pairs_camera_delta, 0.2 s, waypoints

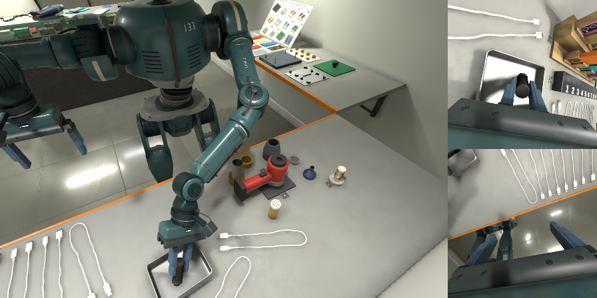R -402 16 528, 1 72 69, -93 26 -26, 110. L -113 297 556, -12 99 8, -77 -4 -63, 25. Base. Camera 642, -1 -72 -69

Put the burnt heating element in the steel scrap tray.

R: position x=+0 y=+0 z=+0 | L: position x=+0 y=+1 z=+1 grip=+17 | base forward=+0 left=+0 turn_left=+0.0
